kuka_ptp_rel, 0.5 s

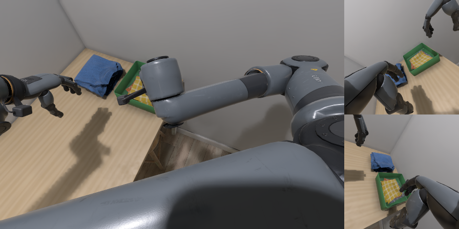R joints 47 49 -69 143 24 -99 88, 418 -30 231, 1 -1 -100, 100 6 1, 70, tips 17 3 124, 28 90 124, 6 90 124, -16 90 121. L joints 12 107 -27 144 66 -34 35, 451 232 242, 0 0 -100, -85 52 0, 70, tips 17 -3 123, 27 -90 125, 6 -90 125, -16 -90 121. Torso joints 708. Base. Camera 112 -16 663, 44 -12 -89, -26 -96 0

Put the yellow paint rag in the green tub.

R: PTP_REL {A1 -10.03, A2 -6.24, A3 6.00, A4 0.22, A5 -6.90, A6 -4.35, A7 -8.80}
R: GRIP(70.5)
L: PTP_REL {A1 -41.94, A2 -4.95, A3 41.77, A4 0.22, A5 -1.92, A6 -4.16, A7 -0.44}
L: GRIP(69.6)
SET_torso({t1 -0.8})
